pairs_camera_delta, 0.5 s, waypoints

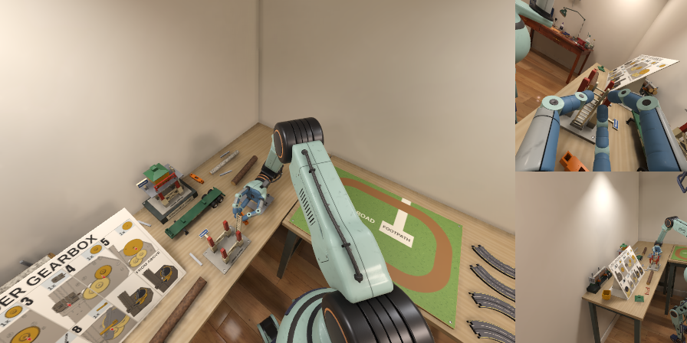R -64 151 682, -50 66 -55, -86 -37 34, 20, tips 0 -21 146, 17 10 145, -10 9 145. Base. Camera 719, 0 -67 -74

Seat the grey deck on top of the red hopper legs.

position x=+9 y=-7 z=+10 grip=+12 thumb thumb_x=+0 thumb_y=-4 thumb_z=+0 index index_x=+3 index_y=+2 index_z=+1 middle middle_x=-10 middle_y=+3 middle_z=+1
